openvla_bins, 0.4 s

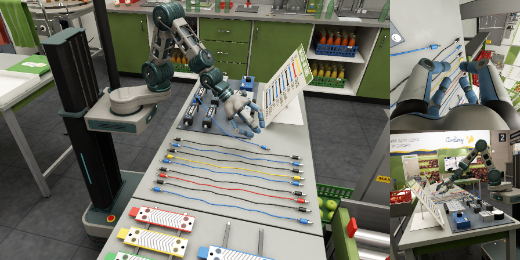R 235 -4 1054, 65 76 -1, -6 3 -100, 35, tips 0 -27 158, 27 0 158, 0 27 158, -27 0 158. Base. Camera 1584, -1 -81 -59

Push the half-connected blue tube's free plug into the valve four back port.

130 138 130 124 135 127 55 128 128 128 128 128 128 128 128 128 128 128 128 128 128 128
